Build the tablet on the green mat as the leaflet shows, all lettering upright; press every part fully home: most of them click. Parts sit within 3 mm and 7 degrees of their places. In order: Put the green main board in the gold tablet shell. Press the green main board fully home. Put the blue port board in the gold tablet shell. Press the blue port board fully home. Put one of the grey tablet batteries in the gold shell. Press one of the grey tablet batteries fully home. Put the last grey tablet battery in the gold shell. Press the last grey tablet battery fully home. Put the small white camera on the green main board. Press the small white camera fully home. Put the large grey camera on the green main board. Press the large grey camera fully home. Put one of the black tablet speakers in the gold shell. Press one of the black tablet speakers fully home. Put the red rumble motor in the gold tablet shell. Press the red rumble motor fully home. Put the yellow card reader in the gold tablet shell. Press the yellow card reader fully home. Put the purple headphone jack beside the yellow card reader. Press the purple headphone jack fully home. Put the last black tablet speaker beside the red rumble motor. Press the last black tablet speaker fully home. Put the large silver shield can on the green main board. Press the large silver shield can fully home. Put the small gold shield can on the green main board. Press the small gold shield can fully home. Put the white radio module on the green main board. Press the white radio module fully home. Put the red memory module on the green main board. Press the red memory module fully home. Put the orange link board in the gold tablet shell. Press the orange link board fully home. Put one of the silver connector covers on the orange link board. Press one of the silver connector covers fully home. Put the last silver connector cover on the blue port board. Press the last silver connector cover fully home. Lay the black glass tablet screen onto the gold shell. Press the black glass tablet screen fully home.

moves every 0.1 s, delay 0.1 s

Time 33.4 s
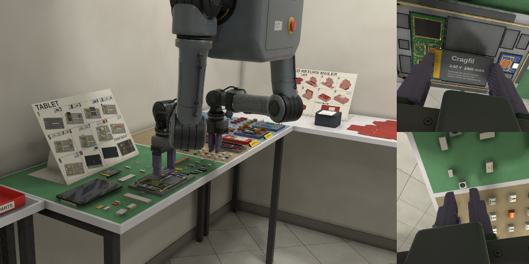C515 R521631686500600500413500550018e575569616 L478631621500600500551500586071e497571536

L507508500
L502509500
L500506500
L500502500
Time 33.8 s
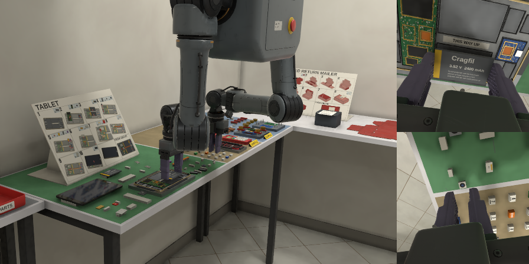C515 R521631686500600500413500550018e575569616 L482635620500600500551500586071e499571536

hold
hold
L500503499
L500505499499499499500
L500505499
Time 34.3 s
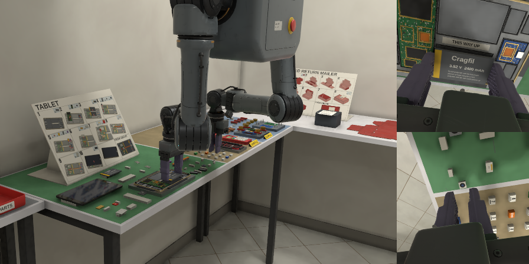C515 R521631686500600500413500550018e575569616 L481635620500600500551500586071e500571536

L500504500500500500504
L500503500
hold
hold
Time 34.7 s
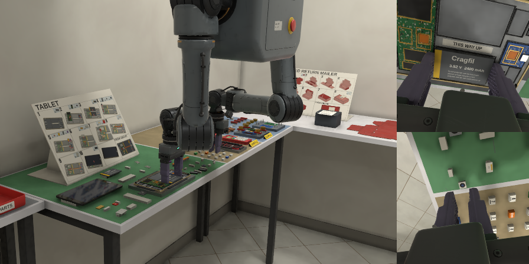C515 R521631686500600500413500550018e575569616 L482637620501600500550500586071e501571536

hold
hold
hold
L500499500
L500498500500500500465
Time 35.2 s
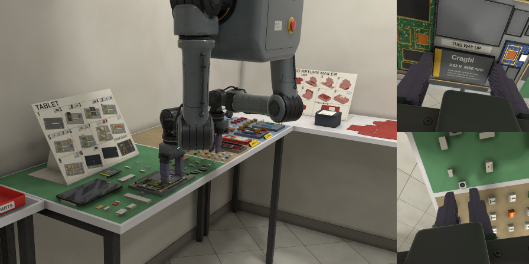C515 R521631686500600500413500550018e575569616 L482637620501600500550500586075e501571536

L500498500
hold
hold
hold
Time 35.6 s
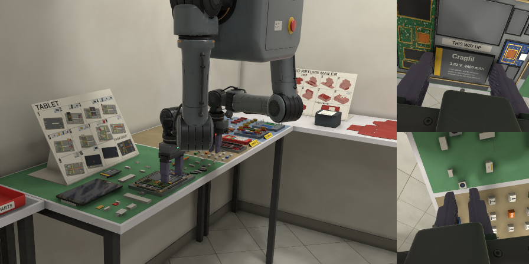C515 R521631686500600500413500550018e575569616 L482637620501600500550500586073e500571536

hold
hold
hold
hold
L500502499
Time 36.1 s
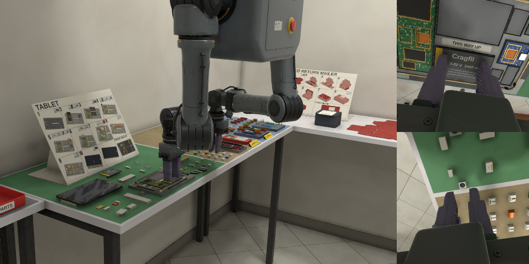C515 R521631686500600500413500550018e575569616 L482637620501600500550500586040e500571536

L501504499
L501504499
R500500500
hold
hold
